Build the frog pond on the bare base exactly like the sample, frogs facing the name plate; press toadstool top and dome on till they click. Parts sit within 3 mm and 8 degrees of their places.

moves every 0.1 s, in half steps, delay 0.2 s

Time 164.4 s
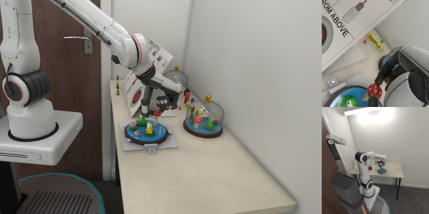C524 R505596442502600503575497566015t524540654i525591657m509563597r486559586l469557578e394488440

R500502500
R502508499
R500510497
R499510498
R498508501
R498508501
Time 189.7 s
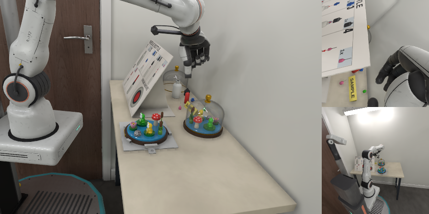C524 R536565473519598505523491597020t523538655i524596657m509561606r486557594l469555584e418492440

R497506608502474493500
R494510607502474493500
R492510607502474493500
R490510608502474493500
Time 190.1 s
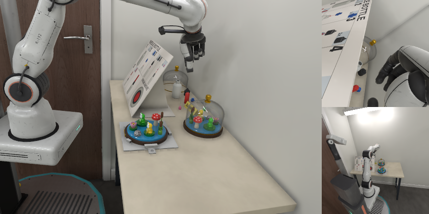C524 R537566500521597508501492600020t523538655i524596657m509561606r486557594l469555584e426495446

R492512607503474492500
R490512606503476492500
R492514604503476492500
R490514606503474492500
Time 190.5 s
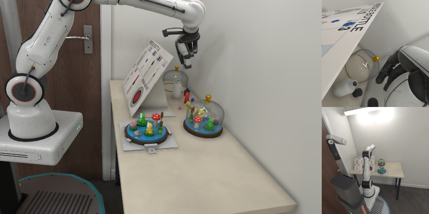C524 R536569524524596512481492598020t523538655i524596657m509561606r486557594l469555584e432499453

R493516606505474490500
R493518603505476490500
R492520599503478492500
R494522595505478493500
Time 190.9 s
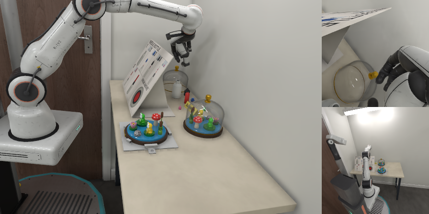C524 R535572548526595518462493592020t523538655i524596657m509561606r486557594l470555584e440506463

R495518578505482493500
R496514554503488495500
R498504528505494496500
R499500508
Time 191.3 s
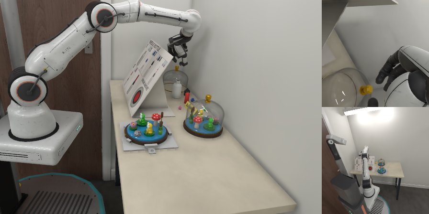C524 R533577567527594523449494586020t523538655i524596657m509561606r486557594l470555584e447516474

hold
hold
hold
hold
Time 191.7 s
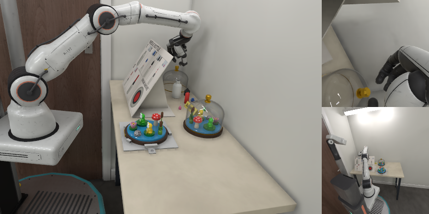C524 R533578570528593524447494585020t523538655i524596657m509561606r486557594l470555584e448519475

hold
hold
R497496497
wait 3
R497508497500498500500
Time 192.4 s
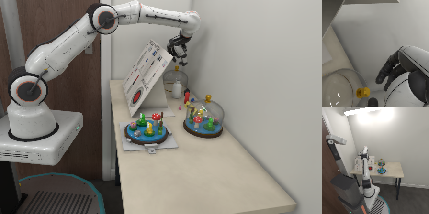C524 R533577569528593525447493585020t523538655i524596657m509561606r486557594l470555584e448518475

R499518496
R499526496
R497528497
R497522500
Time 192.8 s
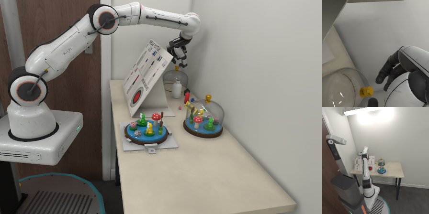C524 R534580569527593525446493584020t523538655i524596657m509561606r486557594l470555584e448519475

R499514498t501503500i501497500
R497506497t501505500i501495500
R497502497
Ri500495500
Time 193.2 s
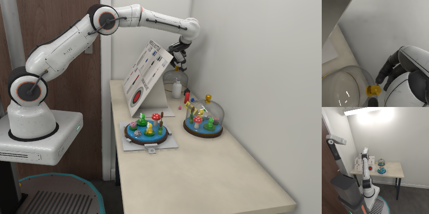C524 R533585569527593525447493584018t524539655i524595657m509561606r486557594l470555584e449519475

Rt500501500i500495500
Rt500501500i500495500
Rt500502500i501495500
Rt500503500i500498500
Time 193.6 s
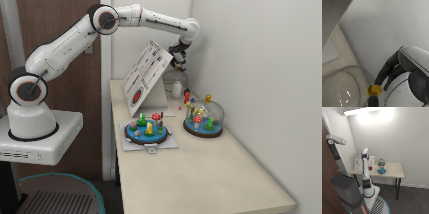C524 R533586569527593525446493584011t524543655i525589657m509561606r486557594l470555584e449519475

R499498498t500504500i500500499
Rt500504500
Rt500501499i500496499
R497498500500498500500t501507496i502489496m500500496r500501497l501501498
Rt501513494i503484493m500499495r500500496l501501496
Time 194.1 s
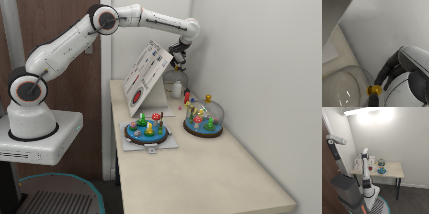C524 R533586569527593525447493584007t524546655i525587656m509562606r486557594l470555584e449519475

Rt502516493i503483492r500500496
R497494497t502517493m500500495r500500496l501501496
R496478495i503484492m500500495r500500496l501501497
R495458494r500500496l501501497
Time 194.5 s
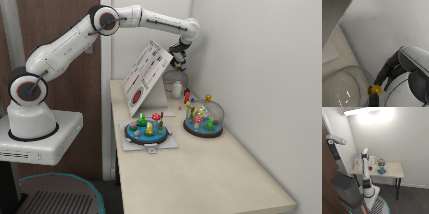C524 R533586569527593525446493584004t525547654i525584656m509561601r486557590l470556581e449519475

R488430489m500500496r500501496l500501497
R482410482500502500500m500500496r500501496l500501497
R476400468
R474404454500504500500m500501496r500501496l500501497
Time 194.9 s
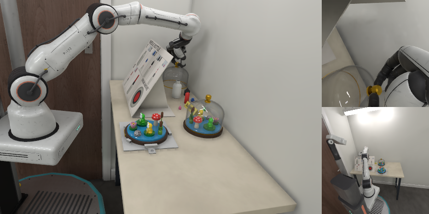C524 R532578568527593525446493584004t525547654i525584656m509561596r486557586l470558577e448517474

R484414435498506501500
R496428419498508501500
R509446406498510501500m500502498r499502498l500501499
R515460400498510501500
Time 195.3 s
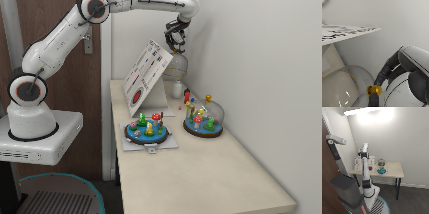C524 R528560561529593525448493585004t525547654i525584656m509562591r486558582l470559574e441508468

R521470395498510501500
R522478394498512501500
R522482394498512501500
R522484394498512501500
